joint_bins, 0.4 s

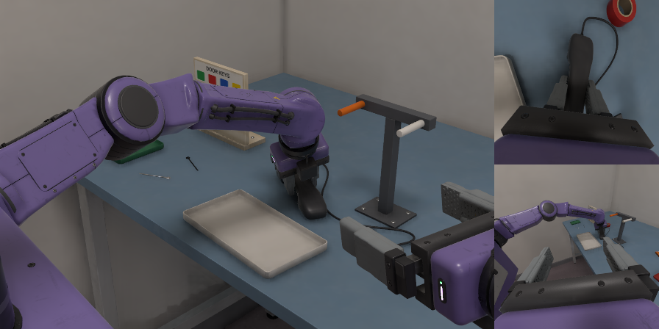R joints 128 83 73 137 145 32 -59, 391 -81 323, 26 95 -16, 97 -25 8, 94. L joints 104 21 30 39 -46 -60 -81, 744 420 29, 36 34 -87, 89 -39 22, 35. Torso joints 661. Camera -9 -371 617, 55 70 -45, 78 -63 -2

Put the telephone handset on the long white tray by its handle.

128 129 128 129 128 128 128 255 149 132 120 154 125 125 145 68 128
